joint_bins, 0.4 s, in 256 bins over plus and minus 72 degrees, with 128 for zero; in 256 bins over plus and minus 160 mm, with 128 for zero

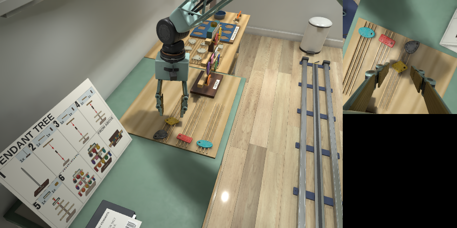R joints 4 51 83 6 48 56, 919 -32 930, -4 8 -100, 90 45 0, 71. Torso joints 160. Base. Camera 479 644 1656, 40 -61 -68, -84 -55 0

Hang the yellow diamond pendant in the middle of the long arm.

128 131 129 129 124 130 104 128 128 128 128
